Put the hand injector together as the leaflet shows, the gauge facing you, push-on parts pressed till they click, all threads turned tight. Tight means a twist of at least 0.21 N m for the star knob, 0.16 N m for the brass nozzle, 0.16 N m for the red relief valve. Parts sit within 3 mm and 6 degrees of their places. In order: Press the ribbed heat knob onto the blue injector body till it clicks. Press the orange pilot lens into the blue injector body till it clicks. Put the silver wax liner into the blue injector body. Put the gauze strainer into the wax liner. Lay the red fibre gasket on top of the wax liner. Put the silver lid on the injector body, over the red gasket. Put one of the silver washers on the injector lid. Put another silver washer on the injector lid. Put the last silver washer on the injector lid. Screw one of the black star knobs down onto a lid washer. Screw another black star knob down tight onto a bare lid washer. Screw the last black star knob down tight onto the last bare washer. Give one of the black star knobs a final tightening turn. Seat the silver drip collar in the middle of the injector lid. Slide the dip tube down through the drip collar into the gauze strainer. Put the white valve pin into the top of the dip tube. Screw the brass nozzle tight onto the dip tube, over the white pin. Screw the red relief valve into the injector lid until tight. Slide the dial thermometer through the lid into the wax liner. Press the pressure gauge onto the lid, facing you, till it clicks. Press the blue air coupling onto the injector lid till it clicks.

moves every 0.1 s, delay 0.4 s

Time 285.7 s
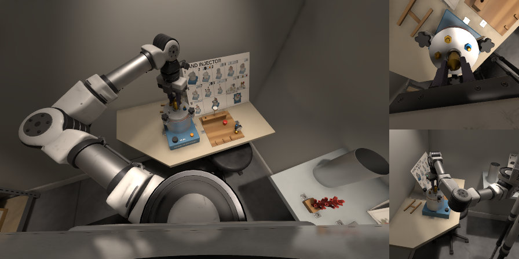C555 R481606359500600500591499458027e425563290 E499555

R500500500500491500500
R500500501500470500500
R500501501500451500500
R500501500500442500500
R500500499500440500500
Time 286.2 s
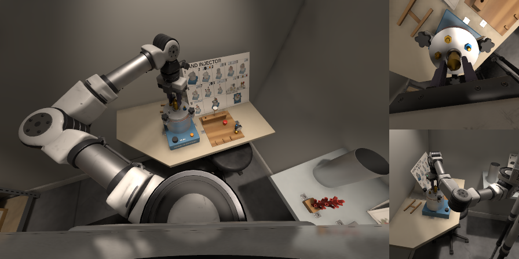C555 R481606359500600500592499462033e425562290 E499555

R500499500500440500500
R500500500500440500500
R500500500500440500500
R500500500500440501500
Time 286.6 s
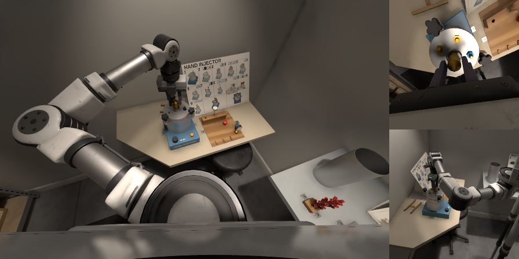C555 R481606360501600500597500524033e425558289 E499555

R500500500500440500500
R501500500500441500500
R500500500500441500500
R500500500500440500500
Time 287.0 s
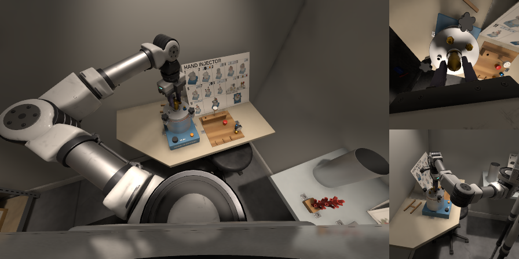C555 R481606360500600500537500593033e426552288 E499555

R500500500501440500500e501495498
R500500499500440500500e500499499
R500499500500440500500e499504501
R500499500500440501500e500501501
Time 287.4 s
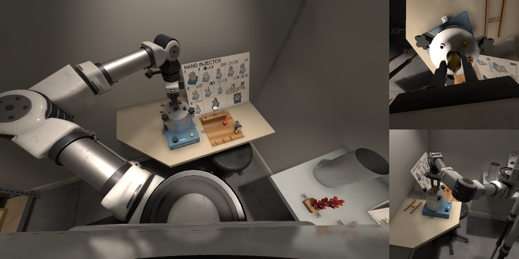C555 R481606360500600500456500590033e428546287 E499555

R501500500500441501500
R500501500500441500500e500501501
R500500500500440500500e499502500
R500500500500440500500e500500500
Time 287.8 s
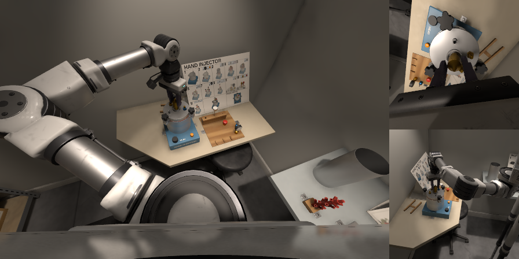C555 R481606360500600500407500538033e428546287 E499555

R500500500500440501500e500501500
R500500500500440501500
R500500500500440500500e500501500
R500499500500449500500e498504500
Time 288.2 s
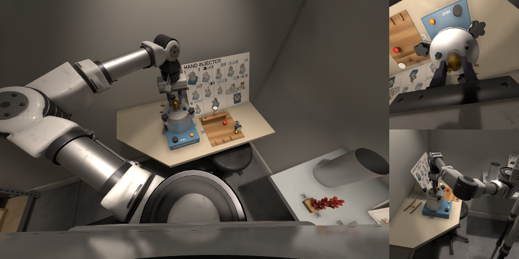C555 R481606359500600499415500448033e428546287 E499555

R500500500500471500500
R500500500500490501500
hold
hold
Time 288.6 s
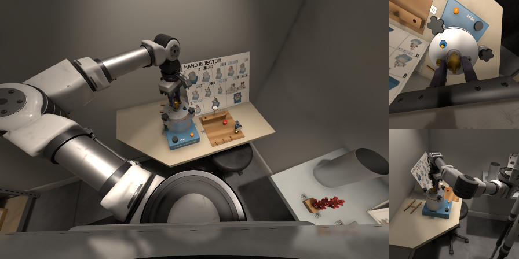C555 R481606360501600499478500402033e428546287 E499555

R500500500500500500467
hold
hold
hold
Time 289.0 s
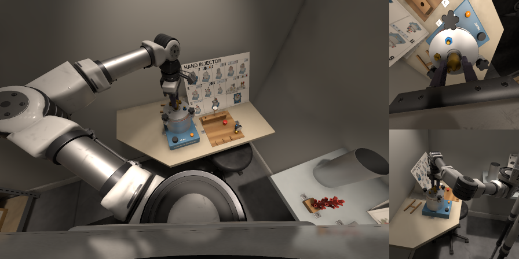C555 R481606360500600499487499401033e428546287 E499555

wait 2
R500500500500502500500
R500500500500519500500
R500500500500541499500
R500500500500555499500
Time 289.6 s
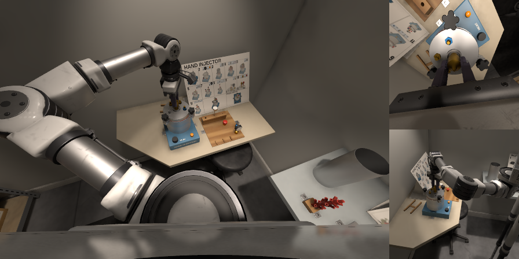C555 R481606360500600500487500401027e428546287 E499555

R500500500500559500500
R500500500500560500500e496518503
R500500500500560500500
R500500500500560500500
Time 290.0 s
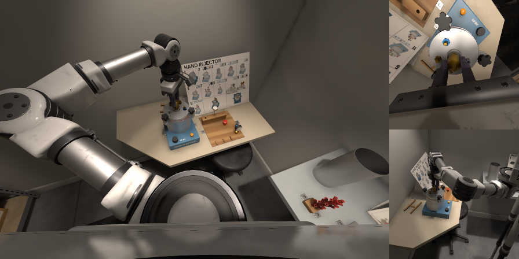C555 R481606360500600500444500417027e427550288 E499555

R500500500500560499500
R500500500500560500500
R500500500499560500500
R500500500499560500500
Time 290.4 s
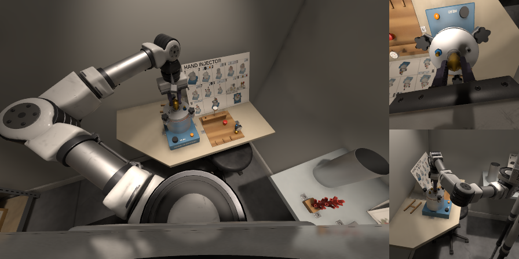C555 R481606359500600500403500476027e426556289 E499555

R500500500500560500500e500498499
R500500500500560499500
R500500500499559500500
R501500500499559500500
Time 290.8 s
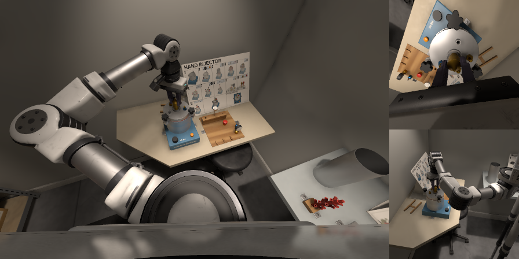C555 R481606359500600500417500556027e425561290 E499555

R501500500499560500500e500498500
R501500500499560499500e500493498
R500500500499560500500
R500500500499560500500
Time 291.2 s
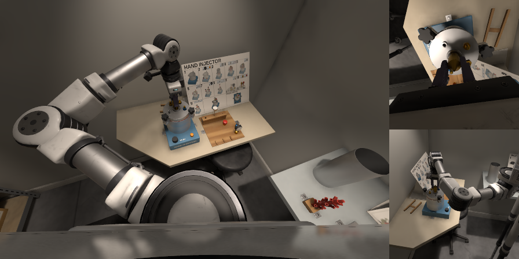C555 R481606360500600500485500599027e425562290 E499555

R501500499499560500500e500499500
R501500499500560500500e501493499
R500500499500560500500
R500500499499560500500
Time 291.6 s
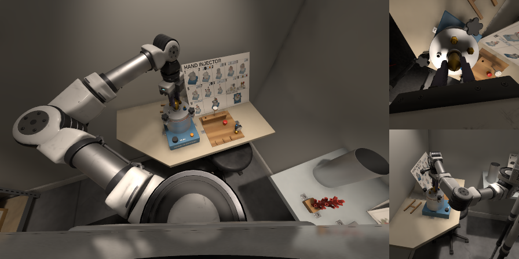C555 R481606360500600500564500577027e425562290 E499555

R500500499499558500500
R500500499500541500500
R500500499500519500500
hold
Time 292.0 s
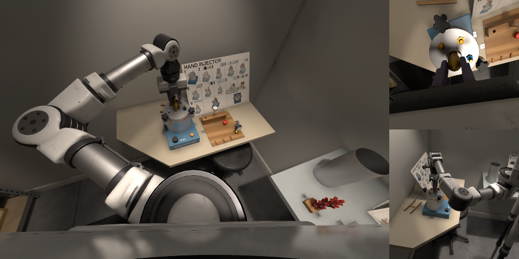C555 R481606360501600500600499494027e425562290 E499555

hold
R500500499500500500510
R500500499500500500506
hold
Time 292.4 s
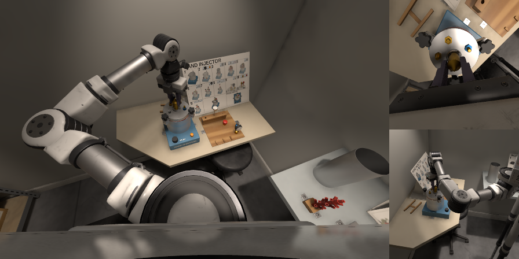C555 R481606360501600500591500458027e425564290 E499555

hold
hold
hold
R500500501500498500500
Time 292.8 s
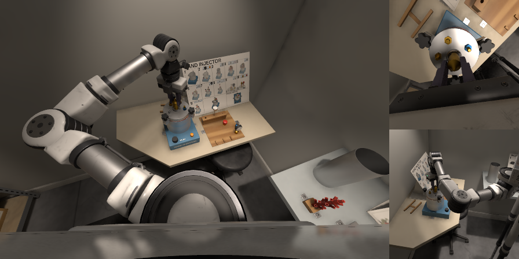C555 R481606359501600500591500458037e425564290 E499555

R500500500500481500500
R500500500500459500500
R500500500500444500500
R500500500500440500500
R500500500500440500500
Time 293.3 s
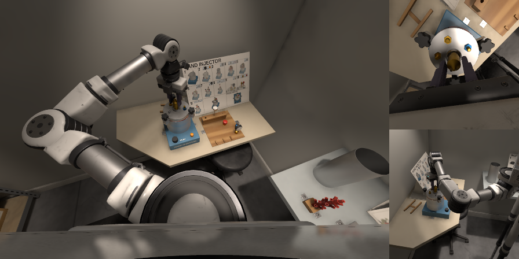C555 R481606360501600500592500460033e425564290 E499555

R500500500500441500500
R500500500500441500500
R500500500500440500500
R500500500500440500500
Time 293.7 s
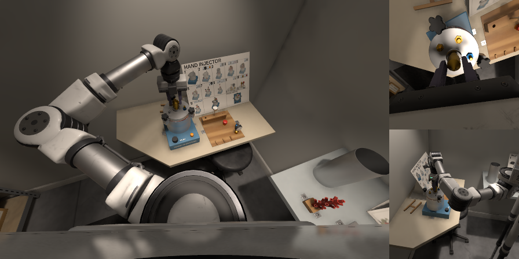C555 R481606360500600500594500535033e425559289 E499555

R500500500500440500500
R500500500500440500500
R500500500500440500500
R500500500500441500500
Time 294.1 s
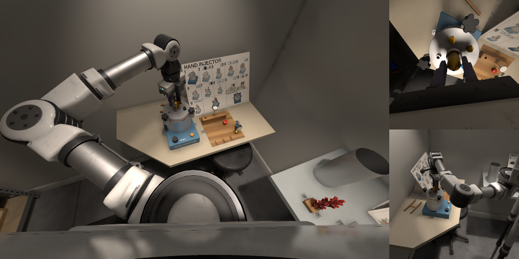C555 R481606360500600500538500593033e426553288 E499555

R500500500500441500500e503489498
R500500500500440500500e500499500
R500500500500440500500
R501500500500440500500e499502500
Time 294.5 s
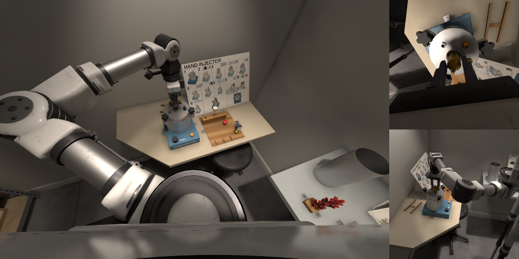C555 R481606360500600500448500585033e428547287 E499555

R500500500500441501500e500500500
R501500500500441501500e501497500
R500500500500440501500e499502500
R501500500501440500500
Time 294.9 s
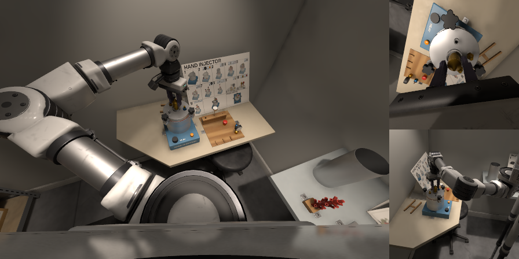C555 R481606360500600499404501528033e428546287 E499555

R500500501500440500500e500499499
R500500500500440501500e500501501
R500500500500442501500
R500500500500459500500
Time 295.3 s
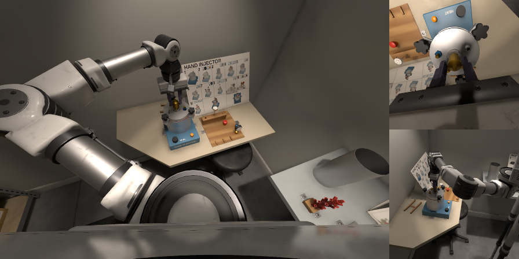C555 R481606360500600500420500439033e428546287 E499555

R500499500500481500500
R500500500
hold
hold
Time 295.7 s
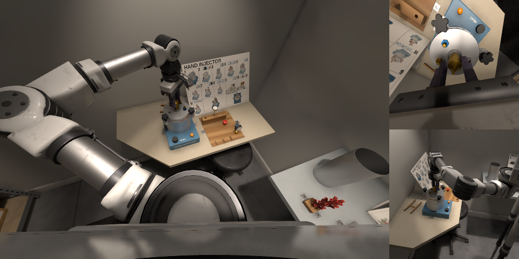C555 R481606360500600500483500401033e428544287 E499555

R500500500500500500467
hold
hold
hold
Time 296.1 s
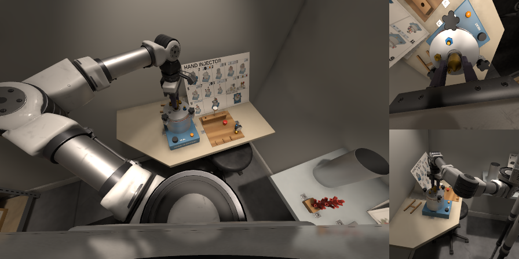C555 R481606360500600500487500401033e428544287 E499555

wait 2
R500500501500509500500
R500500501500530500500
R500500501500549500500
R500500501500559499500
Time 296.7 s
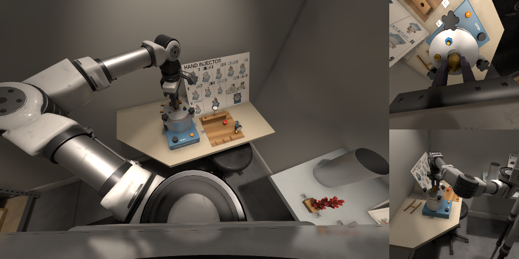C555 R481606360500600499487499401027e428544287 E499555

R500500501500561499500
R500500501500560500500
R500500502500554500500e497517504
R500500502500540499500
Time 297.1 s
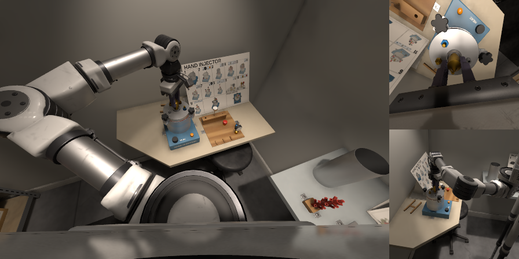C555 R481606360500600500444499417027e427549288 E499555

R500500502500528499500
R500500502501522500500
R501500502501520500500
R501500502501520499500
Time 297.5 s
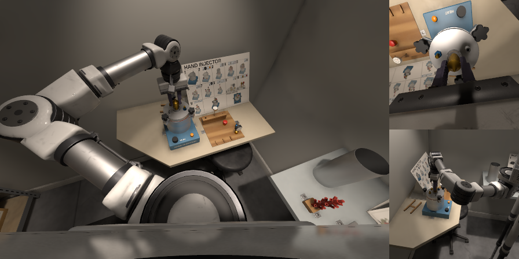C555 R481606359500600499401500485027e426555289 E499555

R501500502500526499500
R501500502500540500500
R501500502500547499500
R501500502501539499500
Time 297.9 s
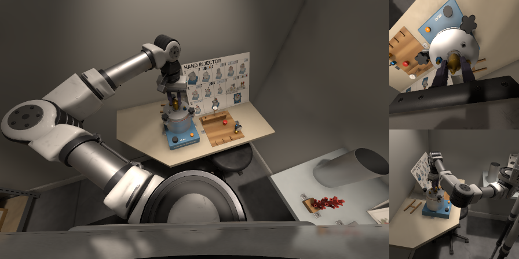C555 R481607359500600499401500514027e426557289 E499555

R501499502501528499500
R501499502500522499500
R501499502500520499500
R501499502501520499500
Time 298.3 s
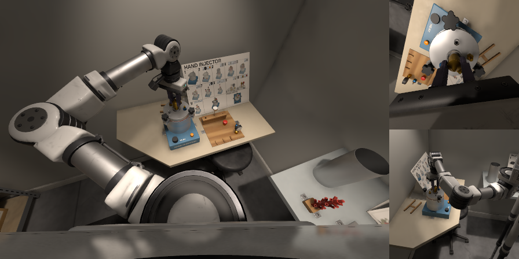C555 R481607359500600499419500559027e426560290 E499555

R501499502501526499500
R502500502500540499500e500496499
R502500501500547499500
R502500501500539499500
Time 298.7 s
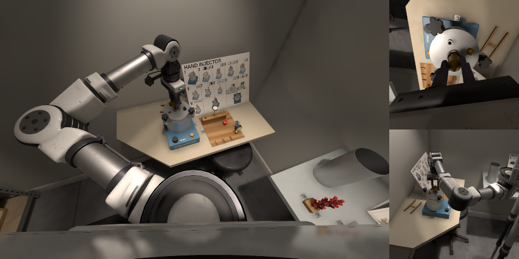C555 R481607360500600499441500581027e425561290 E499555

R501500501500528499500
R501499501500522499500
R502499501500520500500
R502499501500520500500
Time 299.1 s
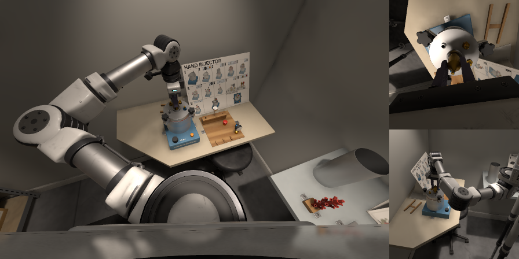C555 R481607360500600500495500600027e425561290 E499555

R502499501500526499500
R502500501500540499500e501495500
R502500501500553499500e500490497
R502500500500559500500
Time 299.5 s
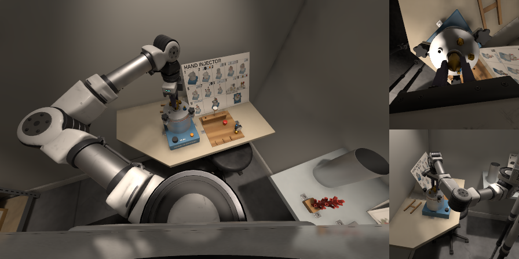C555 R481607360500600500523500597027e425562290 E499555

R501500500500555500500
R501499500499541499500
R501499500499528500500
R501499500500521500500
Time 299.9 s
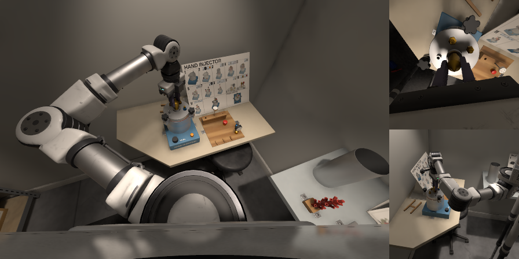C555 R481607360500600500577500563027e425561290 E499555

R501499500500520500500e500492498
R501500500500520500500e501485497
R501500500500526500500
R501500500500540500500
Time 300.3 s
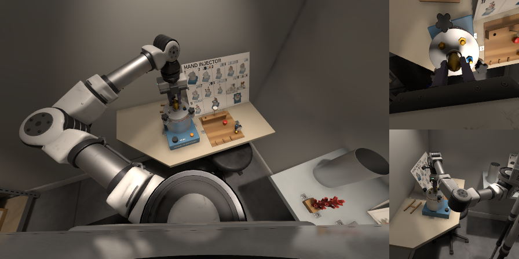C555 R481607360500600500597500525027e425563291 E499555

R501500500500544500500
R500499500500529500500
hold
hold
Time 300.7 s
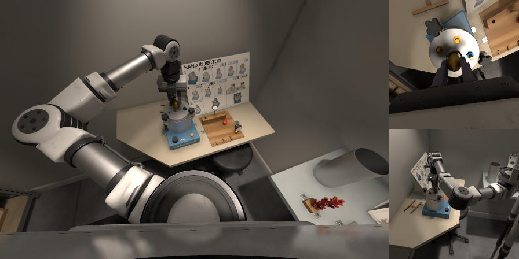C555 R481607360500600500599500483027e425561290 E499555

hold
hold
hold
hold
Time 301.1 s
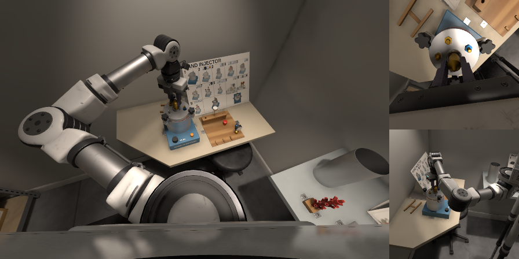C555 R481607360500600500591500459027e425562290 E499555

hold
R500499500500500500510
R500499500500500500506
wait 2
R500499500
hold
R500500500500491500500
R500500500500470500500
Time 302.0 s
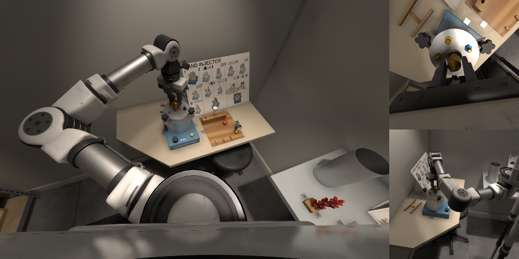C555 R481606360500600500591500459033e425562290 E499555

R500500500500451500500
R500500500500442500500
R500500500500440500500
R500500500500440500500
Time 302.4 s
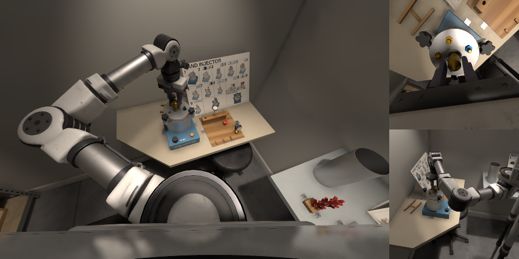C555 R481606360500600500599500484033e425561290 E499555

R500500500500440500500
R500500500500440500500
R500500500500440500500
R500500500500441500500
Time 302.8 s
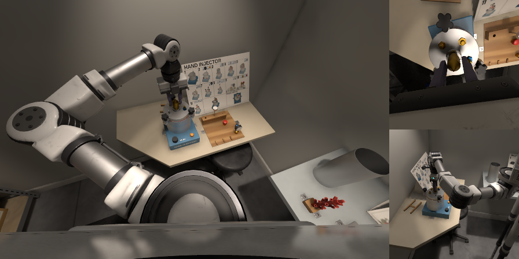C555 R481606360500600500578500562033e426556289 E499555

R500500500500441500500
R500500500500440500500
R500500499500440500500e502490497
R500500500500440501500e500497499
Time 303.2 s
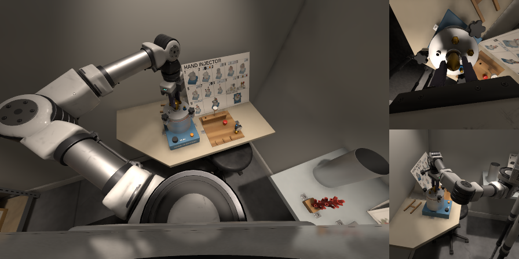C555 R481606360500600500517500599033e427550288 E499555

R500500500500441501500
R500500500500441501500e499502500
R500500500501440500500e499502499
R501500500501440500500e500499499
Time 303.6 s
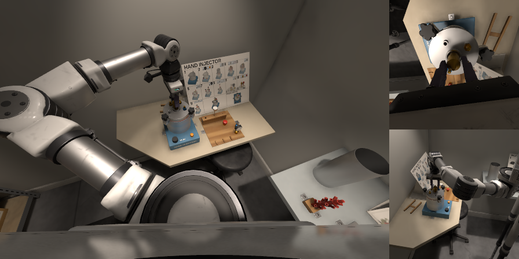C555 R481607360500600499430500572033e428546287 E499555

R500499500500440500500e500501500
R500499500500441500500
R500500500500440500500e500501500
R500500500500440501500e500501501
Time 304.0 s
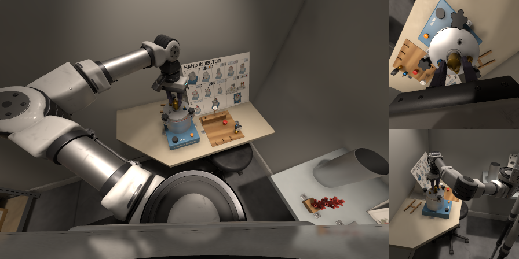C555 R481607360500600500400500507033e428546287 E499555

R501501500500440500500
R500500500500441500500e500501501
R500500500500449500500e499503501
R500500500500470500500
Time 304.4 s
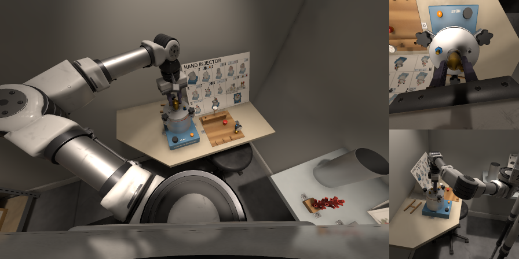C555 R481606360500600500435500424033e428546287 E499555

hold
hold
hold
hold
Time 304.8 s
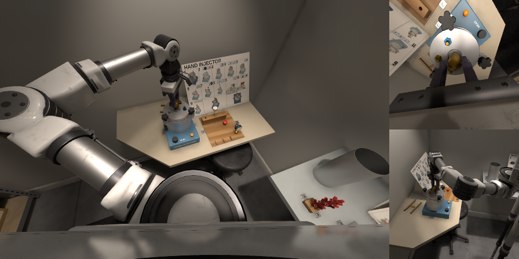C555 R481607360501600500487500401033e428546287 E499555

hold
hold
R500501500
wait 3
R500500500500500500467
